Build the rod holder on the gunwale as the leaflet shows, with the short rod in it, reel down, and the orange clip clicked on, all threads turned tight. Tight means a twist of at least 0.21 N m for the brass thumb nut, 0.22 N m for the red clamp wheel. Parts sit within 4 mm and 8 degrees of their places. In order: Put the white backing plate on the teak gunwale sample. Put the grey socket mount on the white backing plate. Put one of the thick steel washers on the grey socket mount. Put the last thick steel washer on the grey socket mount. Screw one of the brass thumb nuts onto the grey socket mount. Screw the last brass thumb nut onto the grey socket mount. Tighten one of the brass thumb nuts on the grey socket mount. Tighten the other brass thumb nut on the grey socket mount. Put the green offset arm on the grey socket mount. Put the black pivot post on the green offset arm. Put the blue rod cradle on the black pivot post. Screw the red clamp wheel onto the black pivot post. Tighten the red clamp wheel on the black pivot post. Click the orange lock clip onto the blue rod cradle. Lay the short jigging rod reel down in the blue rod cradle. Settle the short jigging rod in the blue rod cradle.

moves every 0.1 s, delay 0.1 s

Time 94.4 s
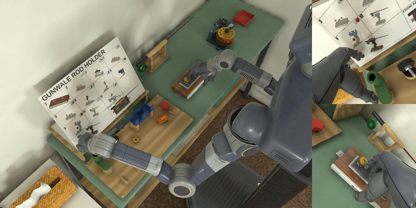C557 R550800478500600502412499547042t514505624i513582625m506544574r490540565l478539559e642771435 L437782377500600500577500436096t516512623i524394624m507394625r490460566l478461560e523758335

R485502497i504510501e499496527
R492502509i501516501
R499501515i500518501
R506500515i499516500
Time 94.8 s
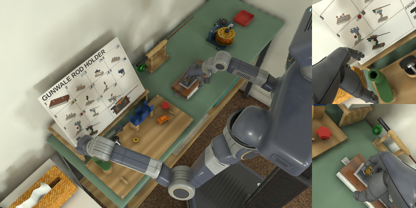C557 R544801475500600500409500542041t514506624i520580626m506544574r490540566l478539559e640769445 L436783375500600501577500436096t516512623i524394624m507394625r490460566l478461560e523758334

R511499513i497510499
R513499507i496503499
R513500501i497499500
R511500496i498495501
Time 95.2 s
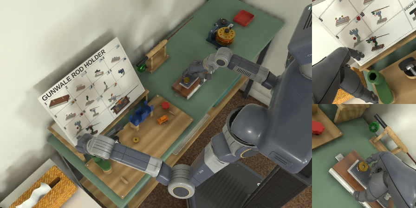C557 R548801480500600500410500543050t515505624i517597624m506544574r490540566l478539559e642770441 L436782376500600501577500436096t516512623i524394624m507394625r490460566l478461560e523758334

R509500492i498492501 L501499499
R506500489i500488502
R503500486i502486502
R498499484i504485502
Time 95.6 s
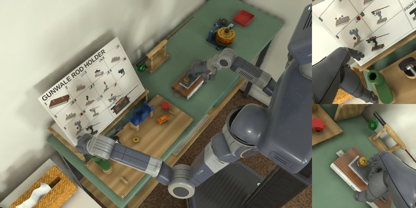C557 R551801479500600501410500544050t514505624i511598624m506544574r490540566l478539559e639771429 L436782376500600501577500436096t516512623i524394624m507394625r490460566l478461560e523758334

R493500482i505485502
R488501483i505491501
R484502486i505497501e511496539
R487502498i503508501e508494542
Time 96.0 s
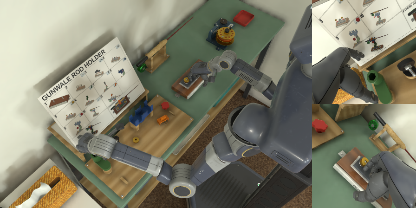C557 R549800474500600500410500544039t515505624i516574625m506544574r490540566l478539559e641771435 L437782376500600501577500436096t516512623i524394624m507394625r490460566l478461560e524758334

R490501507i501512500
R494501512i500515500
R499500515i500515499
R505499515i497513499
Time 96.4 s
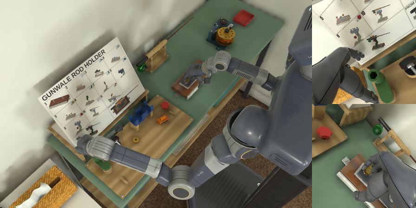C557 R544801475500600499409500542041t514506624i519580626m506544574r490540566l478539559e641769444 L436782375500600501577500436096t516512623i524394624m507394625r490460566l478461560e523758334

R509499512i496507499
R512500507i496501500
R512500501i497498500
R511500496i499495500
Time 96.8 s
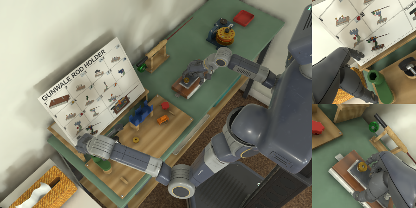C557 R548801480500600500410500543050t514505624i515596625m506544574r490540566l478539559e642769442 L436782376500600501577500436096t516512623i524394624m507394625r490460566l478461560e523758334

R510500493i500493501
R507499490i501490501e499502483
R503499486i502488502e500501490
R498499484i504488502
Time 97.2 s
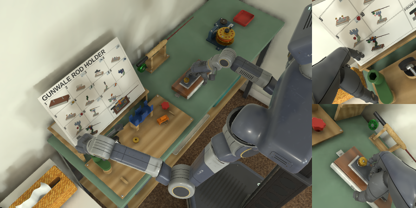C557 R551801479500600500410500544050t514505624i511596624m506544574r490540566l478539559e642770435 L436782376500600501577500436096t516512623i524394624m507394625r490460566l478461560e523758334

R493500483i505489502
R488501484i505494501
R485502487i505501500e496499513
R487502498i503510500
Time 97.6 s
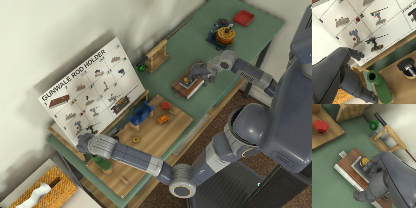C557 R549800474500600500410500544039t515505624i516574625m506544574r490540566l478539559e641771435 L437782376500600501577500436096t516512623i524394624m507394625r490460566l478461560e523758334

R490501506i501514500
R495501511i500515500
R499500514i498514499
R504499515i497511499
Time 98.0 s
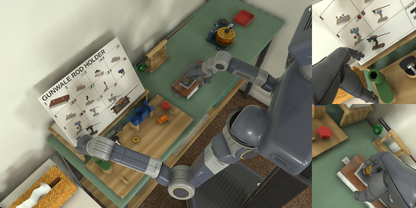C557 R544801475500600500409500542043t514506624i519584626m506544574r490540566l478539559e640769442 L436782376500600501577500436096t516512623i524394624m507394625r490460566l478461560e523758334

R508499512i496505499
R510499506i498500500
R511499502i498497500
R512500498i498495501
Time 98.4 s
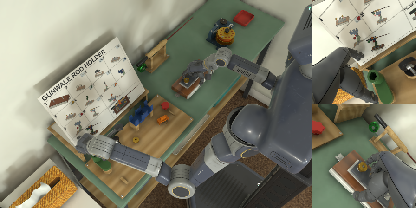C557 R547801480500600500409500542050t514505624i516597624m506544574r490540566l478539559e642770441 L436782376500600501577500436096t516512623i524394624m507394625r490460566l478461560e523758334

R510500494i499493501
R507500489i500491502
R504500487i502489502
R499500485i504488502
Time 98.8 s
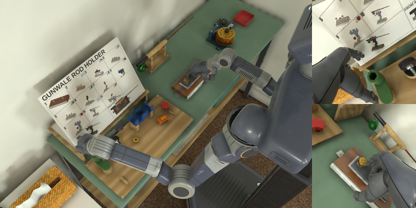C557 R551801479500600501410499544050t514505624i511596624m506544574r490540566l478539559e639771429 L436782376500600501577500436096t516512623i524394624m507394625r490460566l478461560e523758334

R494500483i505488501e496500494
R489501484
R485502485
R485503493i504507501e510496541
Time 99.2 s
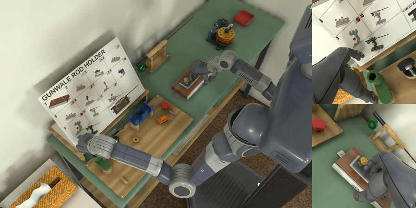C557 R549800475500600500410500544039t515505624i515574625m506544574r490540566l478539559e640771432 L437782376500600501577500436096t516512623i524394624m507394625r490460566l478461560e524758334

R488502503i502513501e505495538
R493501510i501518501e502495529
R498501514i500519500
R503500515i500515499
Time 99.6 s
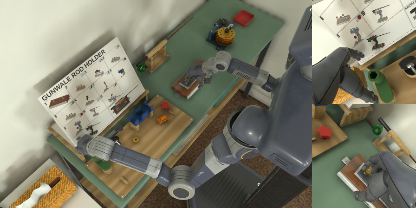C557 R544801474500600500409500542041t514506624i519580626m506544574r490540566l478539559e641769443 L436782375500600501577500436096t516512623i524394624m507394625r490460566l478461560e523758334

R508499513i498508499
R510499507i498502499
R511500502i496497500
R512500498i498493500
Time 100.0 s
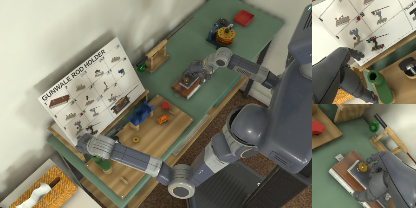C557 R547801480500600500410500543050t514505624i517597625m506544574r490540566l478539559e642769442 L437782376500600501577500436096t516512623i524394624m507394625r490460566l478461560e523758334

R510500495i498491501
R506500495i500489501
Ri501488501
Ri503488501
